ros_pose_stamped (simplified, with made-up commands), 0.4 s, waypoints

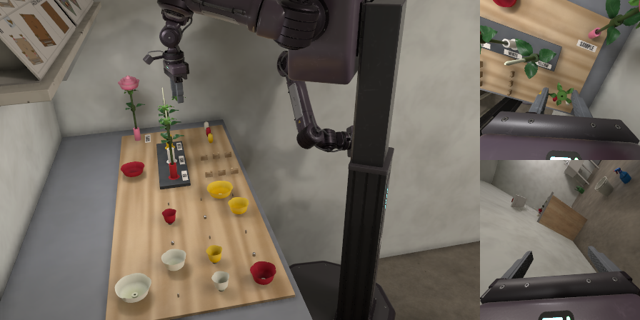R -102 -291 832, -82 -55 -18, -21 57 -79, 110. L 543 35 1054, 0 0 -100, 75 -66 0, 45. Base. Camera -244 1259 1552, 37 -81 -46, -92 -40 -4
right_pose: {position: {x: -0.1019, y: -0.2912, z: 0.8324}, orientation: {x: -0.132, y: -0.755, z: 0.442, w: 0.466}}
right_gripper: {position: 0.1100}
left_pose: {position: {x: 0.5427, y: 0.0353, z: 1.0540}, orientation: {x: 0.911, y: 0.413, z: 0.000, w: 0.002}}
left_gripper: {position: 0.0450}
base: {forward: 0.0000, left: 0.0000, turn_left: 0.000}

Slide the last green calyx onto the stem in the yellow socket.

right_pose: {position: {x: -0.1019, y: -0.2910, z: 0.8324}, orientation: {x: -0.132, y: -0.755, z: 0.443, w: 0.465}}
left_pose: {position: {x: 0.5380, y: 0.1150, z: 1.1485}, orientation: {x: 0.896, y: 0.444, z: 0.000, w: 0.001}}
left_gripper: {position: 0.0374}
base: {forward: -0.0001, left: 0.0002, turn_left: 0.000}
